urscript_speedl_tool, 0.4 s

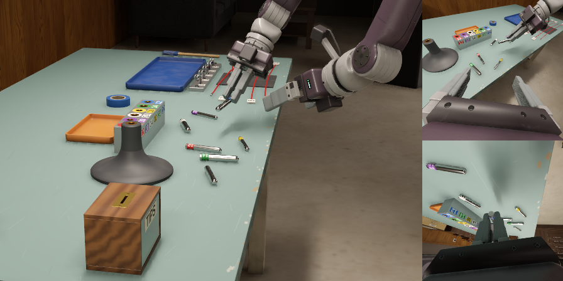R 55 393 1535, -45 78 -44, 87 27 -41, 11. L 158 334 1264, -54 50 67, 81 9 58, 94. Camera 1296, 1 31 95, 100 -2 0

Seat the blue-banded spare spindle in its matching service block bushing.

speedl(in_tool([-0.053, -0.127, -0.029, 0.08, 0.28, -1.43]), a=5) # right
rq_move(254) # right
speedl(in_tool([0.000, 0.000, 0.000, 0.00, 0.00, 0.00]), a=5) # left
rq_move(0) # left
